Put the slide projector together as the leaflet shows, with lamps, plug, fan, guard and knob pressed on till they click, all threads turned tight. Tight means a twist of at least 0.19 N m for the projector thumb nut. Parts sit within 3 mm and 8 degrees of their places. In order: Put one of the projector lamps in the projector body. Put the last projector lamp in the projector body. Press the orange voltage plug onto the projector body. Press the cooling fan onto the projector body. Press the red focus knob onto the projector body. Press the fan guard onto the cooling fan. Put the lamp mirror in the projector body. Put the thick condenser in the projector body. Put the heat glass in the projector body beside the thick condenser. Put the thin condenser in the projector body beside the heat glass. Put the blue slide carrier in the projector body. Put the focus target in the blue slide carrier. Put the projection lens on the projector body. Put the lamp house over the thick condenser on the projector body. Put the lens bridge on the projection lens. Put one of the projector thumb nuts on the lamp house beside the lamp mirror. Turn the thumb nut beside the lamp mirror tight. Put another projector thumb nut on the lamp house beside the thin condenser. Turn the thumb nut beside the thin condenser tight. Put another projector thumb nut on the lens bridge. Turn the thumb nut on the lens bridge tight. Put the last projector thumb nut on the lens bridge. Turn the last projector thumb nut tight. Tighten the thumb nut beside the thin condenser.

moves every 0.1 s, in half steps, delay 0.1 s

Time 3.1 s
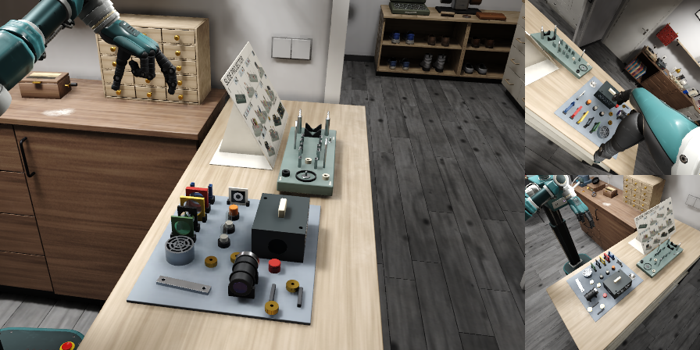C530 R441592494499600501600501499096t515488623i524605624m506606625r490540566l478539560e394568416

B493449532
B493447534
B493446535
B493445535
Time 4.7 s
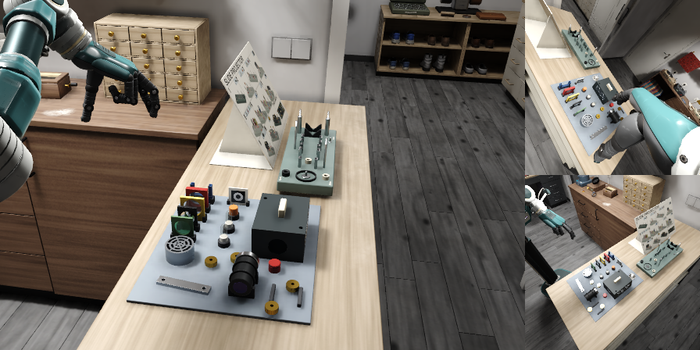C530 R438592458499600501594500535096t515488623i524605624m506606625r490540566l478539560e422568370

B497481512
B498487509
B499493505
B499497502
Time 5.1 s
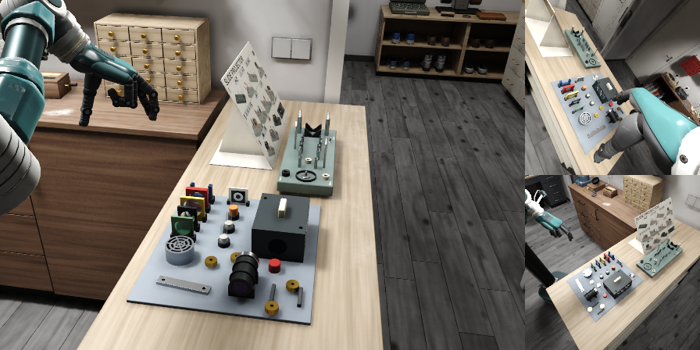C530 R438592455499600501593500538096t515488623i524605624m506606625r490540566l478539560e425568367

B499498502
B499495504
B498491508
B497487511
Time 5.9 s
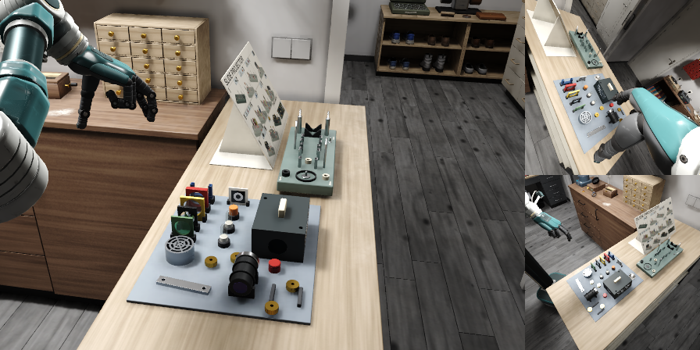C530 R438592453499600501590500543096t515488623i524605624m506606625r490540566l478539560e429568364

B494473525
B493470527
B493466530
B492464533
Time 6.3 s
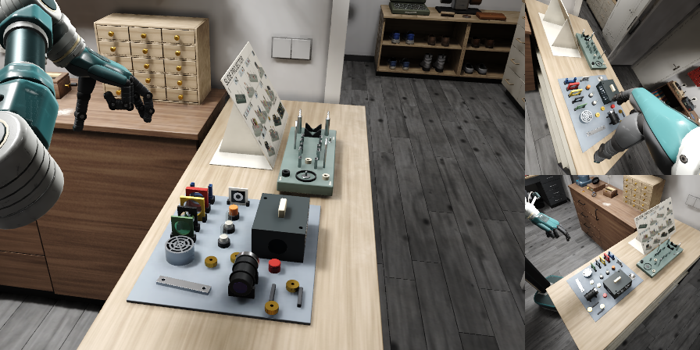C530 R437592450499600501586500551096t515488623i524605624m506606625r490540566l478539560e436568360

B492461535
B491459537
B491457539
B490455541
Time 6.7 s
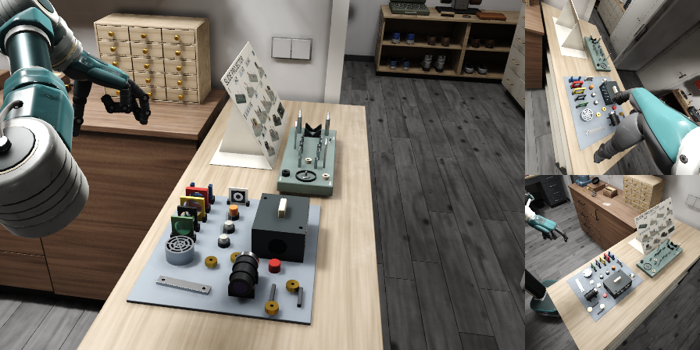C530 R436592446499600500581500559096t515488623i524605624m506606625r490540566l478539560e445568357

B490453542
B490450544
B490449546
B489447548
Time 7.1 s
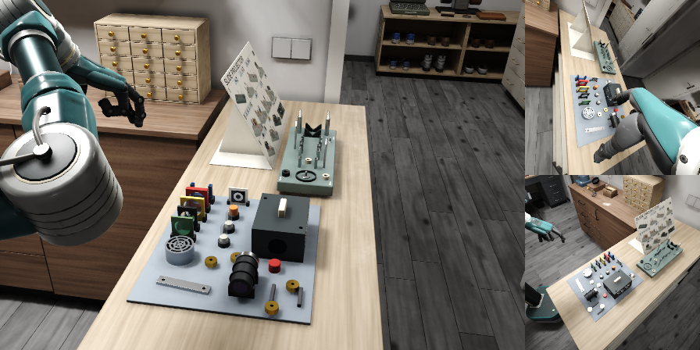C530 R436592441499600500573500568096t515488623i524605624m506606625r490540566l478539560e456568354

B489446549
B489445550
B489444551
B489443551
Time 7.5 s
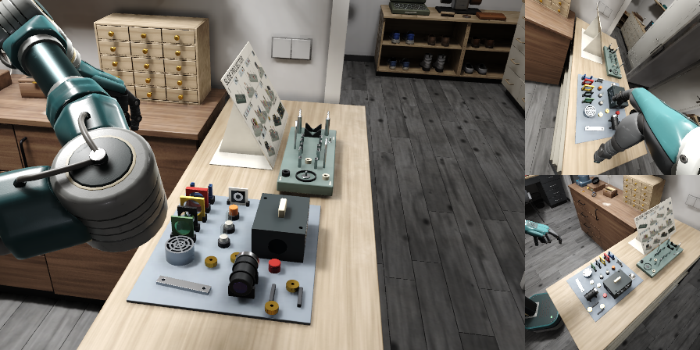C530 R436592435499600500561500580096t515488623i524605624m506606625r490540566l478539560e469568352

B489442552
B489442552
B488442553
B488442553
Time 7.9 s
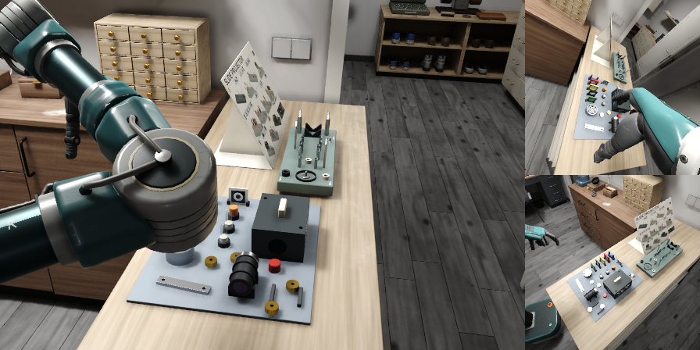C530 R437592430499600500549500587096t515488623i524605624m506606625r490540566l478539560e483568353

B488441553
B489441552
B489442552
B489443552
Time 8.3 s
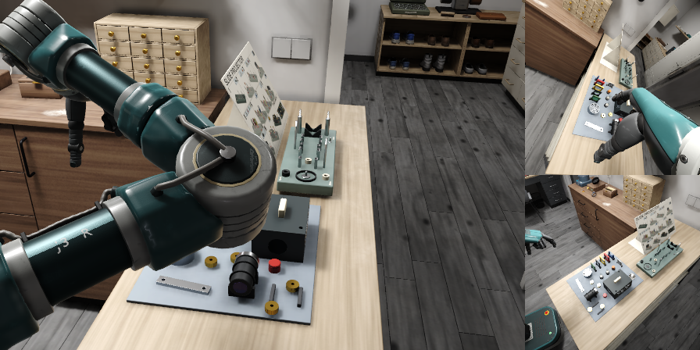C530 R440592424499600500533500594096t515488623i524605624m506606625r490540566l478539560e497568355

B489444551
B489445550
B489446548
B489448547
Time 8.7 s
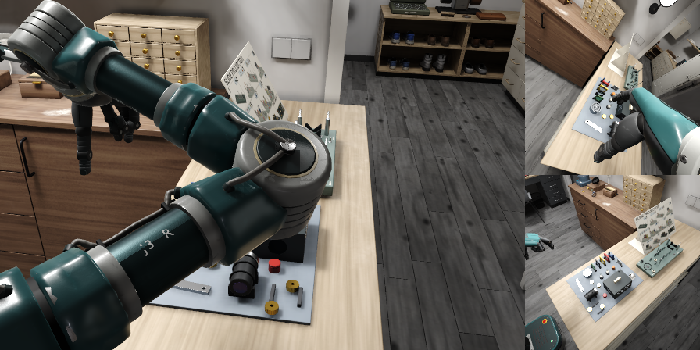C530 R442592420499600500520501598096t515488623i524605624m506606625r490540566l478539560e509568360

B489449546
B490451545
B490452543
B491455541
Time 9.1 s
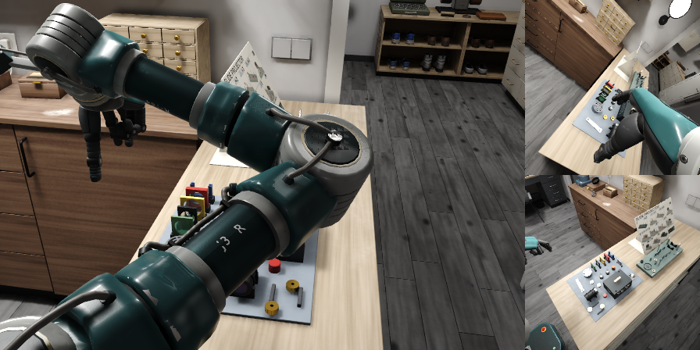C530 R446592416499600500507500600096t515488623i524605624m506606625r490540566l478539560e520568366

B491457539
B491459537
B492461535
B492464533
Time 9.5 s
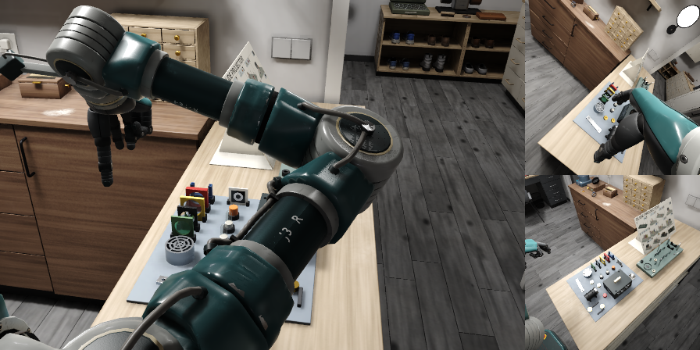C530 R449592413499600499495501600096t515488623i524605624m506606625r490540566l478539560e528568371

B493467530
B493470528
B494473525
B494475522
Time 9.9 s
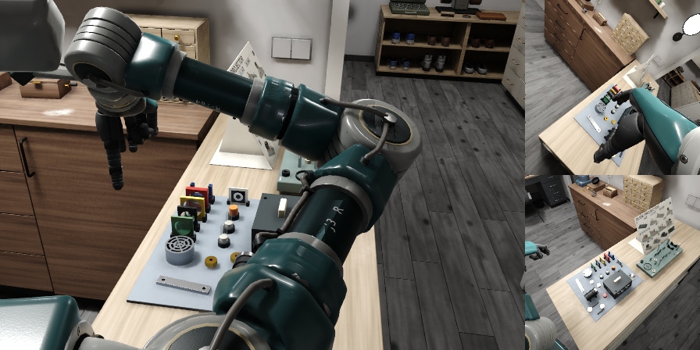C530 R451592411499600499486500599096t515488623i524605624m506606625r490540566l478539560e534568376

B495478519
B496481517
B496485514
B497488511
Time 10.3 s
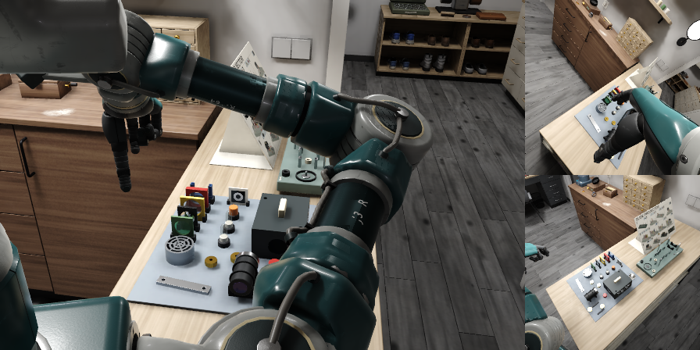C530 R453592410499600499480500598096t515488623i524605624m506606625r490540566l478539560e537568380

B498491508
B499494505
B499498503
B499499502
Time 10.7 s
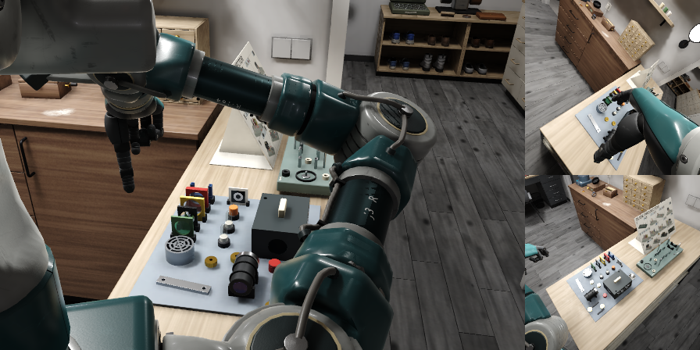C530 R454592409499600499478500598096t515488623i524605624m506606625r490540566l478539560e538568381

B498497504
B496494507
B494490510
B492487513
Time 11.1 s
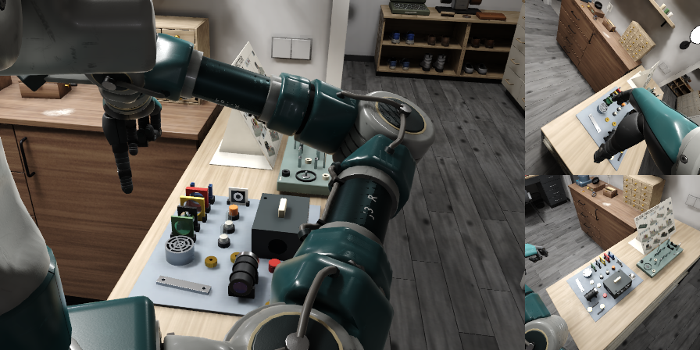C530 R453592408499600499477501597096t515488623i524605624m506606625r490540566l478539560e539568381

B490485517
B488483520
B487480523
B486477526
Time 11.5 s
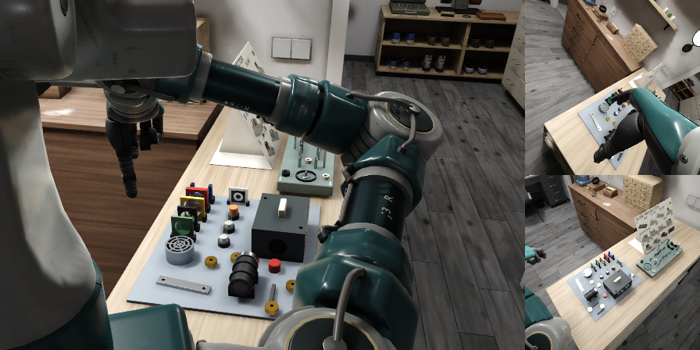C530 R454592404499600499472500596096t515488623i524605624m506606625r490540566l478539560e541568382

B484474528
B483472531
B481469534
B480467537
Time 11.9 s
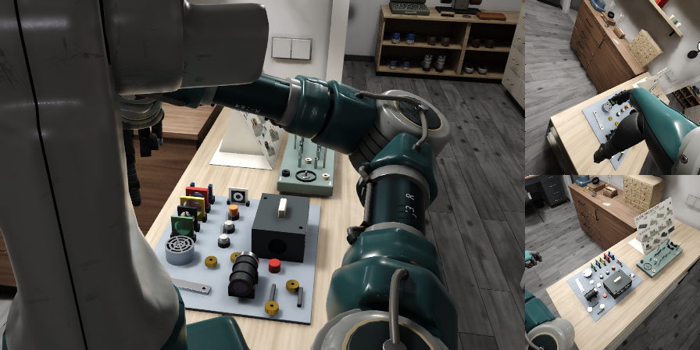C530 R457592398499600499462500593096t515488623i524605624m506606625r490540566l478539560e545568384

B478464539
B477462542
B476460544
B475458547
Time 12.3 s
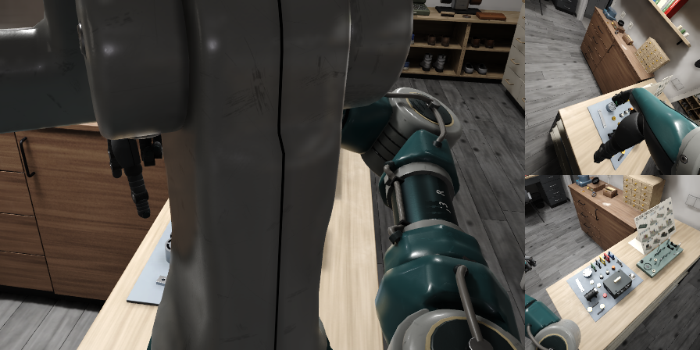C530 R460592390499600499451500587096t515488623i524605624m506606625r490540566l478539560e549568387

B474456549
B473454551
B472452552
B471450554
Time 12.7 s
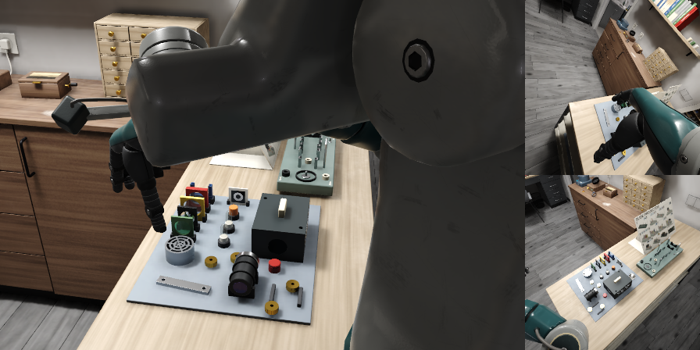C530 R465592381500600499439500579096t515488623i524605624m506606625r490540566l478539560e554568391

B470449556
B469447558
B468446560
B468445561
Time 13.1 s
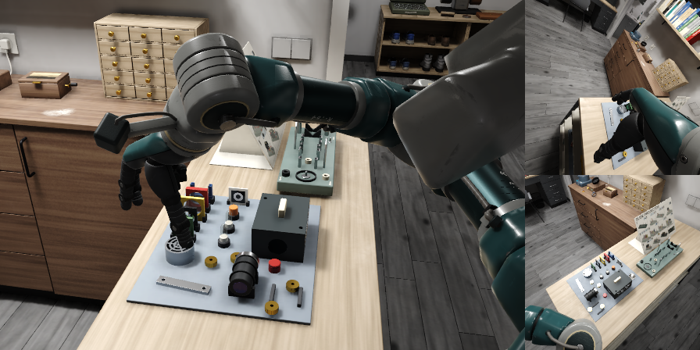C530 R472592372500600499428500569096t515488623i524605624m506606625r490540566l478539560e559568397

B467444562
B467442563
B466441564
B466441565
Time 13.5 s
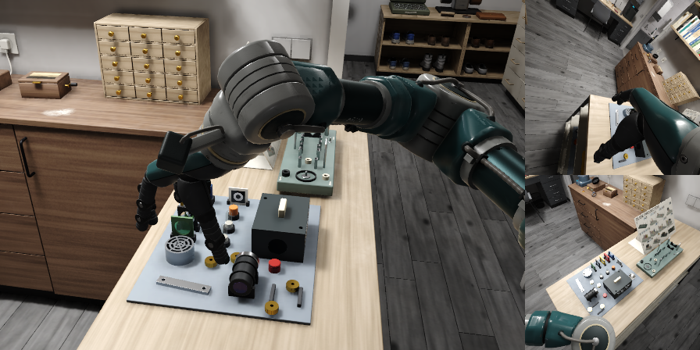C530 R482592364500600499416500554096t515488623i524605624m506606625r490540566l478539560e562568404

B466440565
B466440566
B465440566
B465440566
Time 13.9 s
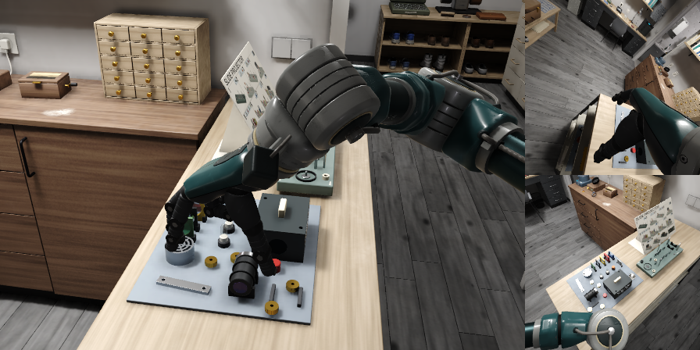C530 R493592357500600499407500537096t515488623i524605624m506606625r490540566l478539560e565568412

B465439566
B465439566
B465440566
B466440566
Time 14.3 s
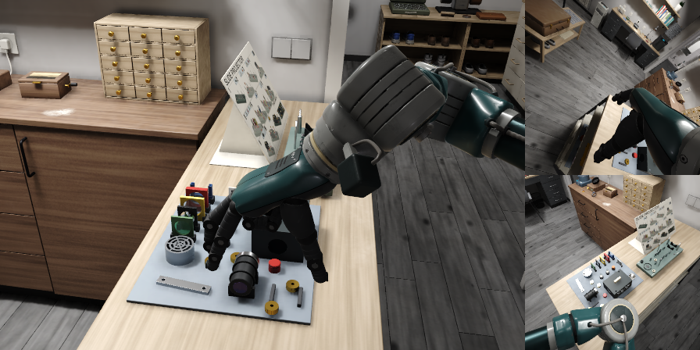C530 R507592352500600499402500518096t515488623i524605624m506606625r490540566l478539560e566568421

B466441565
B466442564
B466443563
B467443562
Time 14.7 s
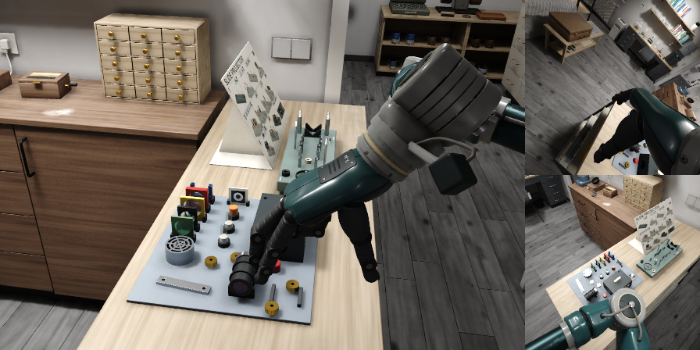C530 R520592350501600499400501498096t515488623i524605624m506606625r490540566l478539560e565568429

B468444561
B469445560
B469447558
B469448557
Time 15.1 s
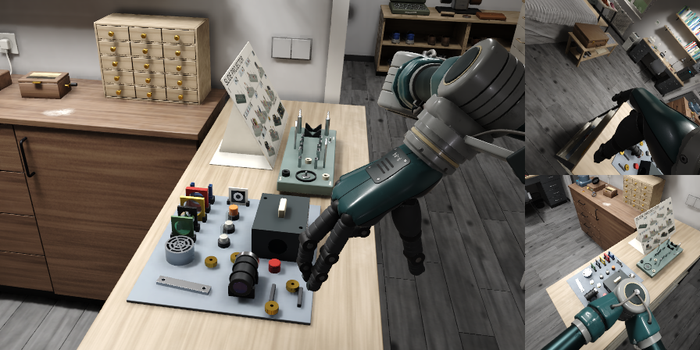C530 R534592352501600499402500478096t515488623i524605624m506606625r490540566l478539560e563568436

B470450555
B472452553
B473454551
B474455549
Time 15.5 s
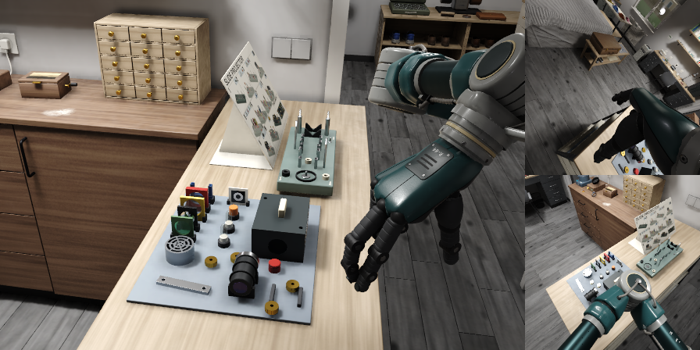C530 R545592354501600499407500463096t515488623i524605624m506606625r490540566l478539560e560568442

B474457547
B475460545
B477462543
B478464540
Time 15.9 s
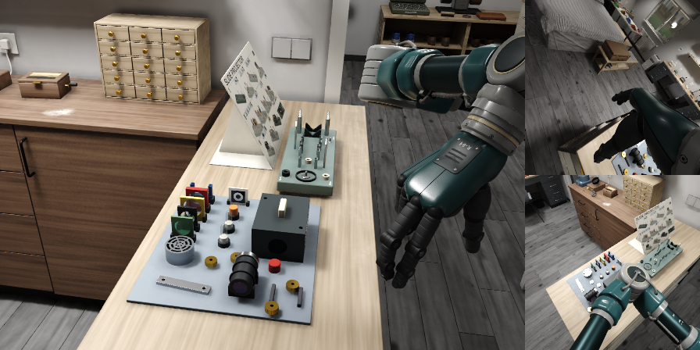C530 R553592357501600499412500452096t515488623i524605624m506606625r490540566l478539560e556568447

B480466537
B481469534
B482472532
B483474529
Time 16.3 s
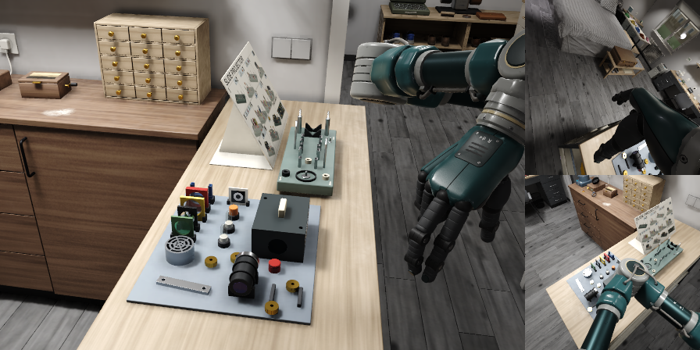C530 R560592362501600499419500442096t515488623i524605624m506606625r490540566l478539560e553568450

B485477526
B487479523
B489482521
B491485518
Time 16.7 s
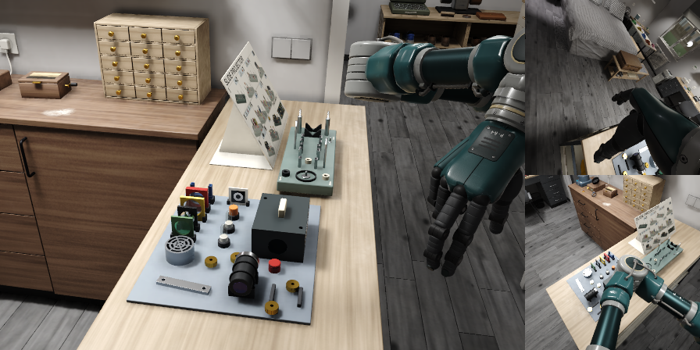C530 R565592364501600500423500436096t515488623i524605624m506606625r490540566l478539560e551568452

B492488514
B493490511
B495493508
B497496505
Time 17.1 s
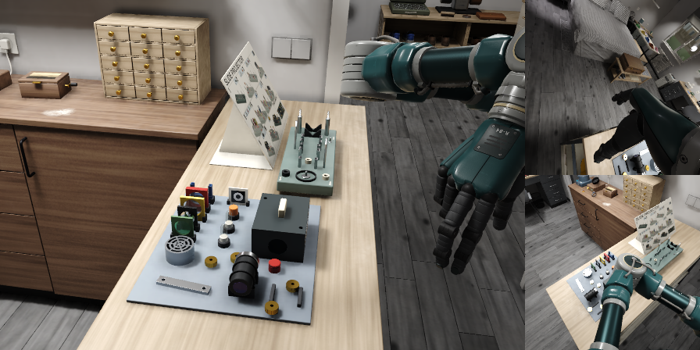C530 R567592366501600500425500433096t515488623i524605624m506606625r490540566l478539560e550568453

hold
hold
hold
hold
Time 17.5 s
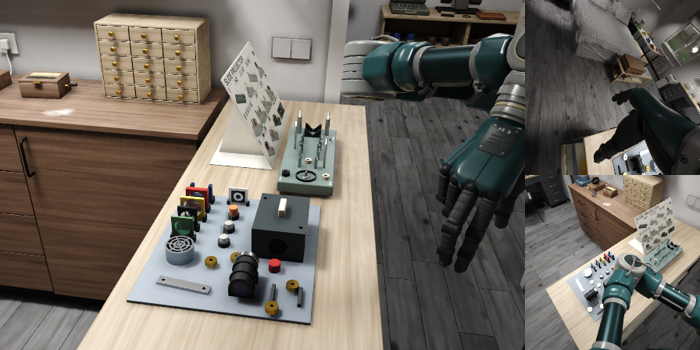C530 R567592366501600500426501433096t515488623i524605624m506606625r490540566l478539560e550568453

hold
hold
R506500499500500497500
R510504497496502492500
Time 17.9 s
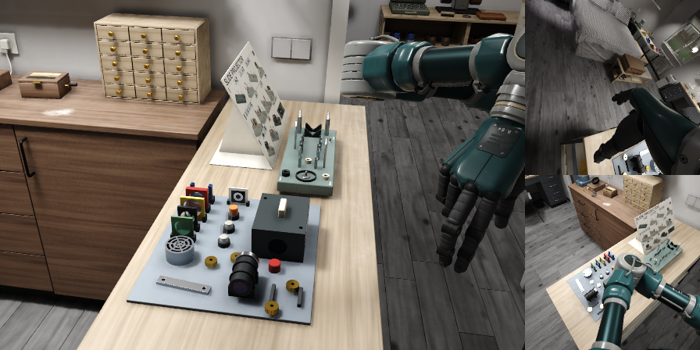C530 R567592366501600500426501433096t515488623i524605624m506606625r490540566l478539560e550568454

R516508495494504485500e497504513
R522510494490506477500e498504516
R528510493487508467500e497508520
R534512491486510459500e496512525
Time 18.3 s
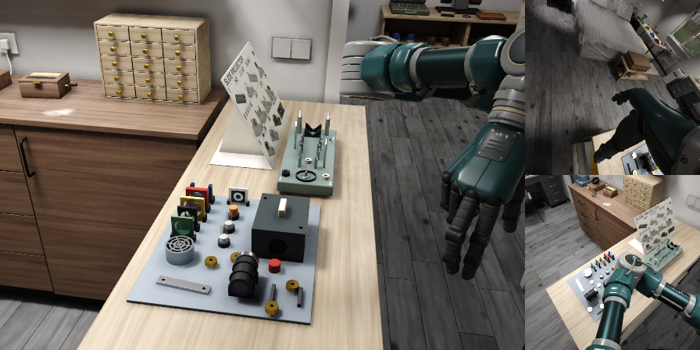C530 R571594364515599493424507435096t515488623i524605624m506606625r490540566l478539560e550569456

R540510490483514449500e497516528
R546504490482520441500e496516535
R549494489482526431500e497512540
R549482489482530421500e498514542
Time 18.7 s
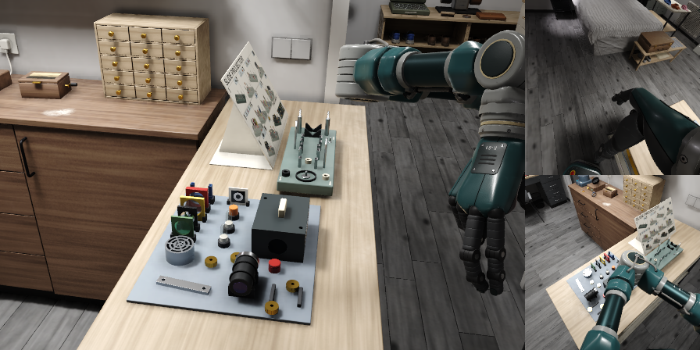C530 R580595362550584478424530443096t515488623i524605624m506606625r490540566l478539560e549571463

R541468489481536413500e499520547
R531456489483542404500e501520551
R519442489487546395500e503520552
R497430490489550386500e506520552
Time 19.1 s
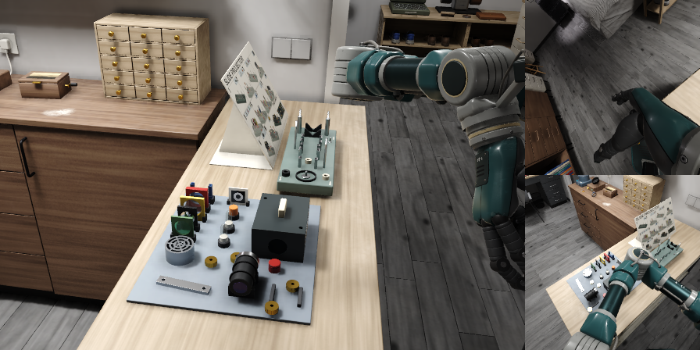C530 R589585358580534451443570456096t515488623i524605624m506606625r490540566l478539560e549575472

R470422490492554378500e507520556
R441418495493558371500e511520559
R409424504495558365500e511522561
R381438514494558360500e514520561
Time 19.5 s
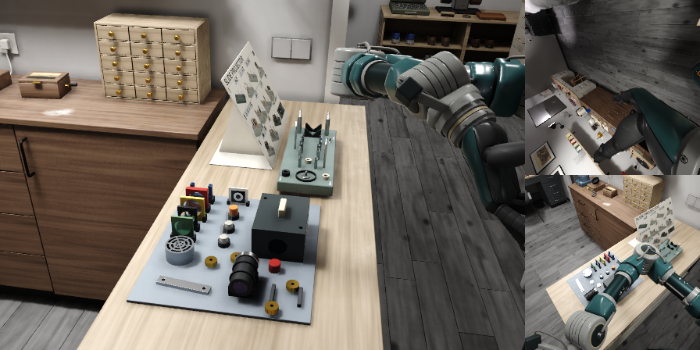C530 R575564356542459419516591462096t515488623i524605624m506606625r490540566l478539560e551578484

R357458526495558355500e518518559
R337482542492558353500e519514560
R328508560486560353500
R328538580483562354500
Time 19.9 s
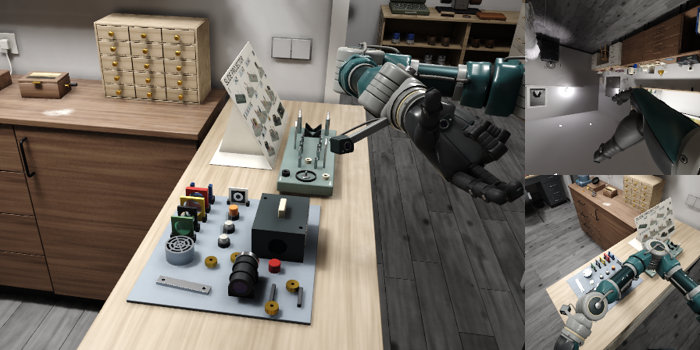C530 R538560365452457423569536437096t515488623i524605624m506606625r490540566l478539560e555581497

R337564597478564357500
R352580611472566365500e527506553
R371586626468568377500e530500550
R394584635467572392500e528494549
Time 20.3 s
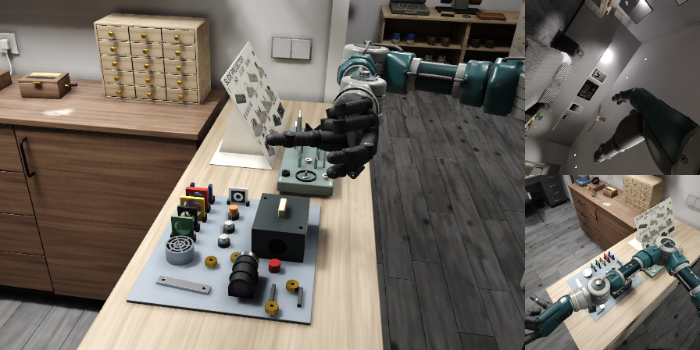C530 R507576386411513457538470413096t515488623i524605624m506606625r490540566l478539560e561581508

R419586642468574400500e529492545
R443584640468574410500
R465584637469572419500
R487582629472570425500
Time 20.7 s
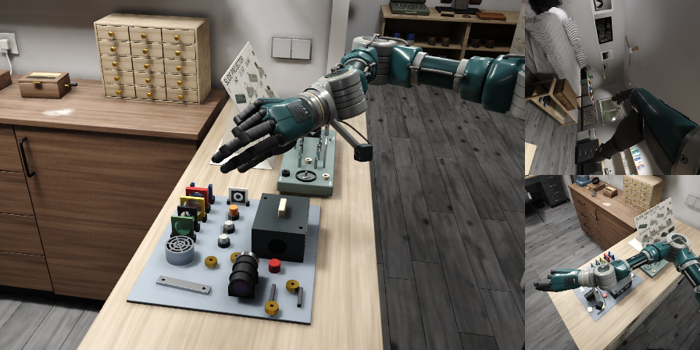C530 R490599421432573495452450428096t515488623i524605624m506606625r490540566l478539560e568580517

R506576620475566433500
R520566609479562441500
R528558595482558448500
R535550580484552455500
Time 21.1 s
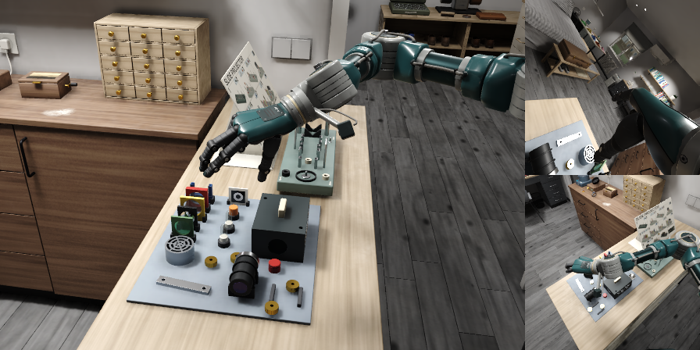C530 R495615445470595503409472469096t515488623i524605624m506606625r490540566l478539560e573579524

R536542565489544461500
R534532554491536468500
R530524543494530475500
R526516532497522480500e507504508
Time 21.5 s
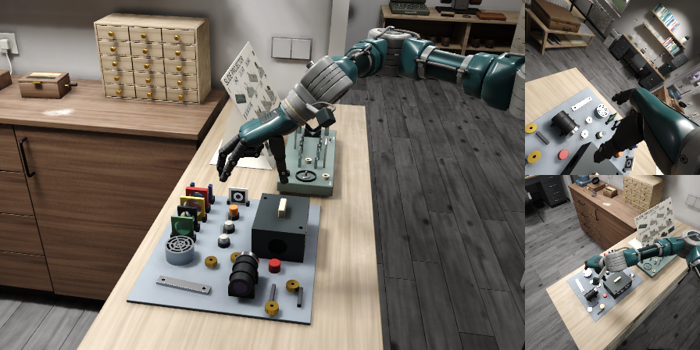C530 R502622456492600501400492496096t515488623i524605624m506606625r490540566l478539560e577578527

R518508519500514487500e504506505
R508502509499508494500e500504503
R503500502e500500503
Re499500502
